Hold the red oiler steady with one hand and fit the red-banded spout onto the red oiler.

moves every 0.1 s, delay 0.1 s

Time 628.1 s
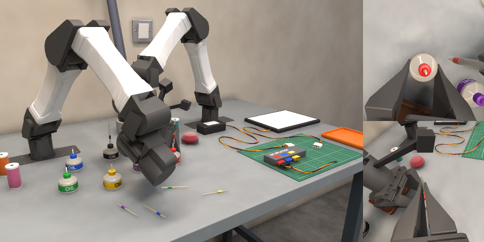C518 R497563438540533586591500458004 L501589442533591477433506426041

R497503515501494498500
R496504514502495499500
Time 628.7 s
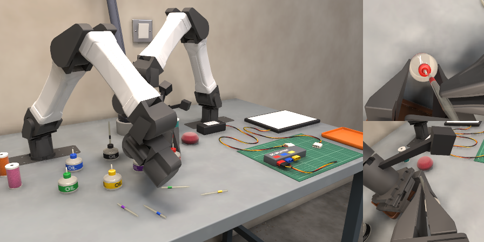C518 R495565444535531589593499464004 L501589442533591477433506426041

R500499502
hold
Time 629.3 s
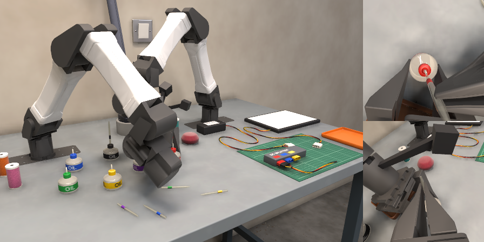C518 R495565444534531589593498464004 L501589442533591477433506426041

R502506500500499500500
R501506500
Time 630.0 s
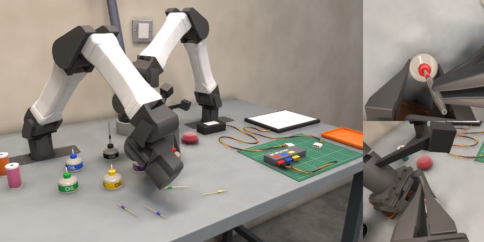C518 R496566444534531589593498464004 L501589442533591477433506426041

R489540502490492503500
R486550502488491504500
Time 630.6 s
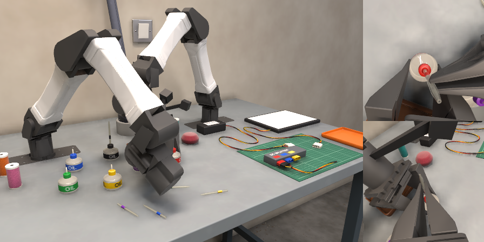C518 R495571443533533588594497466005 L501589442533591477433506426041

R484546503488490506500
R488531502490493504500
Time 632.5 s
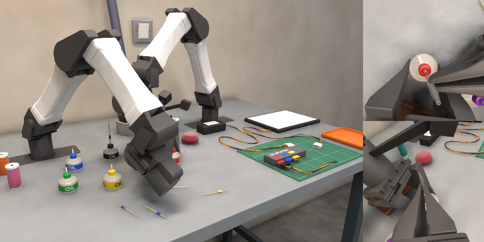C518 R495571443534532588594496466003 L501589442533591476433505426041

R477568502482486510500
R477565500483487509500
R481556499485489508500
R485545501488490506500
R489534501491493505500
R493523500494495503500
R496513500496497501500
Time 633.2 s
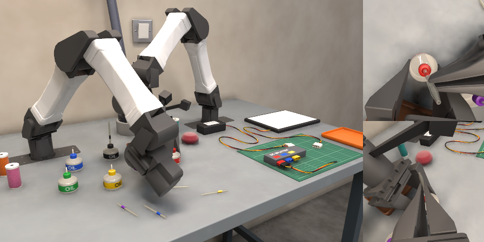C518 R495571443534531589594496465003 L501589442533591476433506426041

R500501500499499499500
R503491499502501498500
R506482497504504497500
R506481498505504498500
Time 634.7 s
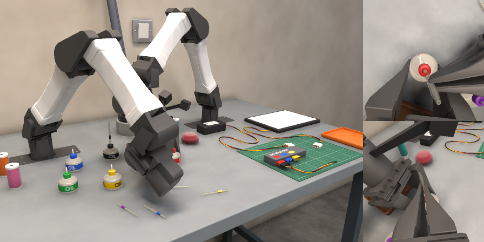C518 R495572443534533588594495466003 L501589442533591476433505426041

R473577499
R477566499482486508500
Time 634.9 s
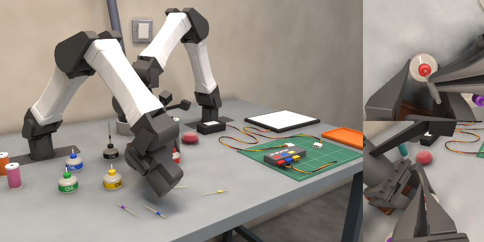C518 R495572443533532589594496466003 L501589442533591476433505426041

R482554499485489507500
R487541500488491505500
R490529501491494503500
R495517499494497501500
R499504500497499499500
R502492499500502497500
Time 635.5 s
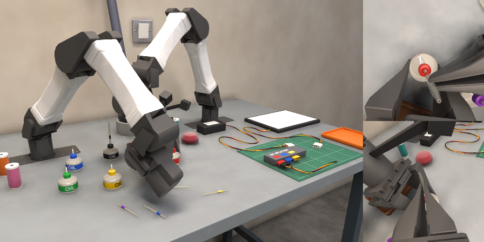C518 R495570443534531589594497465003 L501589442533591476433506426041

R504482498503504495500
R505480499
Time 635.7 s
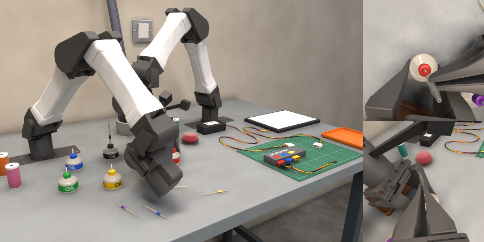C518 R495570443535530589593497464003 L501589442534591476433506426041

hold
R504481499
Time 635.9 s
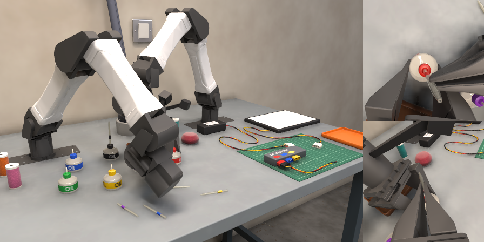C518 R496570443535530589593496464003 L502588441534591476433506426041

hold
R504483500503503497512 L500507503502499501517
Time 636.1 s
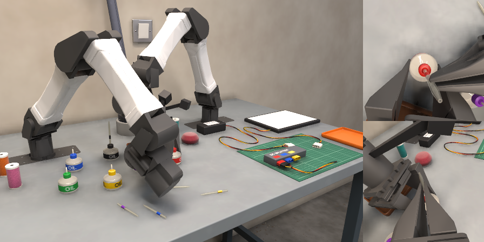C518 R496569443536530588593495464003 L502588441535591476433506426041

R502491500502501498500 L500506503
R499499499500500500500 L500504504
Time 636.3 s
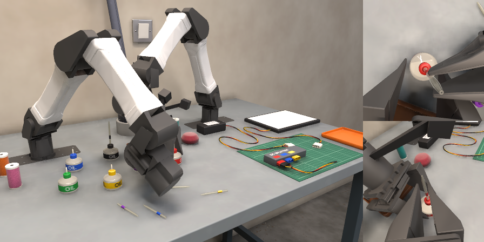C518 R496569443536529588593494464015 L502588441535591476433506426058

R497499496498501501500 L496498506
R496494491496503502500 L493491507
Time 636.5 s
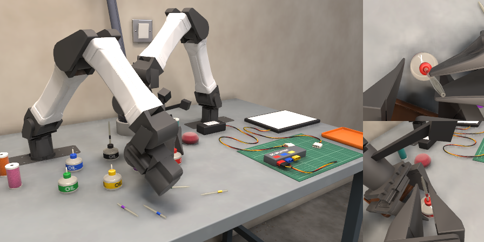C518 R496569443536530588593494464015 L502588442535591476433506426058

R495485481493506503500 L486478510
R495478473490508504500 L479467513
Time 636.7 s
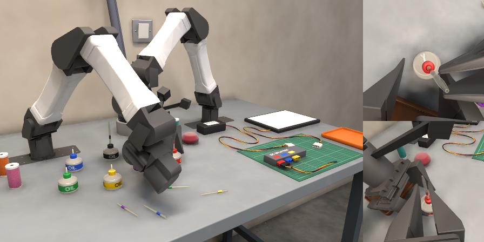C518 R495568441537532587592494462015 L501587443535591478434508426058

R495473468488509504500 L475460516
R498472467486509504500 L475460518
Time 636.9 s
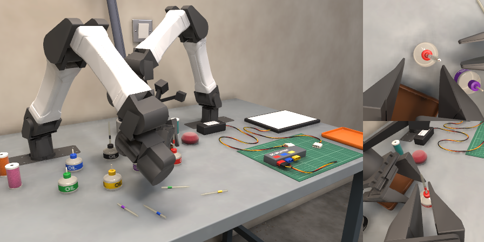C518 R494563435542540582590494457015 L497580446534591477433507426058

R500475471487507503500 L479467516
R500480478490505502500 L484476513
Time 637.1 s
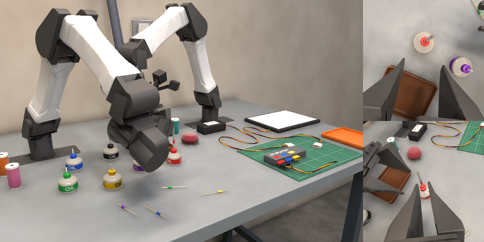C518 R494558430544547576588492453015 L493574449534591477433507426058

R500488487494503501500 L490485508
R500493493497502501500
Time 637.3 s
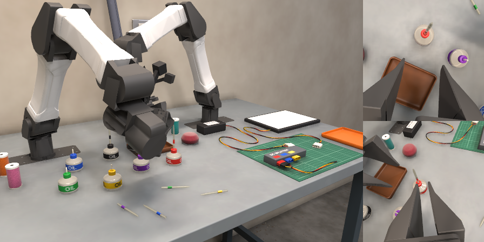C518 R494556427545551573587491452015 L491571450534591478433507426058

hold
hold
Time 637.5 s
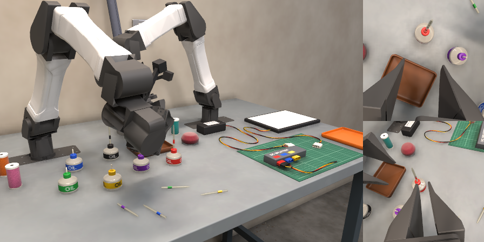C518 R494556427545551573587492452015 L491571451535591478433507426058

hold
hold
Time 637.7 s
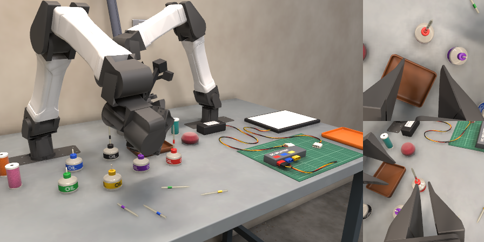C518 R494556427545551573587492452015 L491571451534591478433507426058

hold
hold
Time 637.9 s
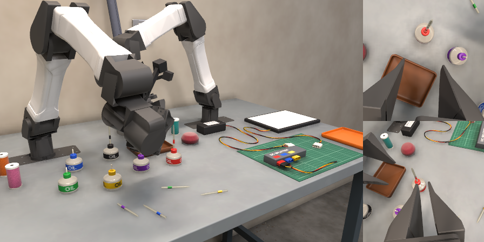C518 R494556427545551573587492452015 L491571451534591478433507426058

hold
hold
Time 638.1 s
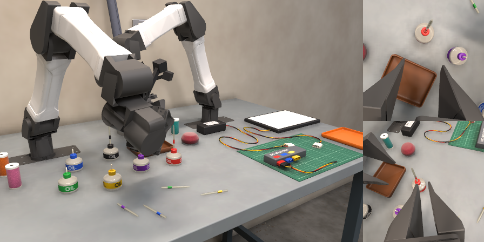C518 R494556427545551573587492452015 L491571451534591478433507426058

hold
hold
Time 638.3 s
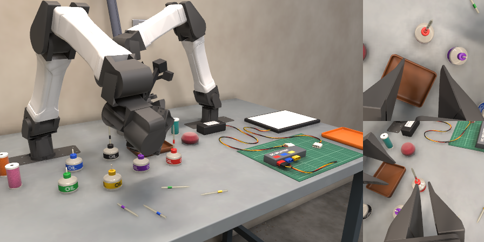C518 R494556427545551573587492452015 L491571451534591478433507426058

done
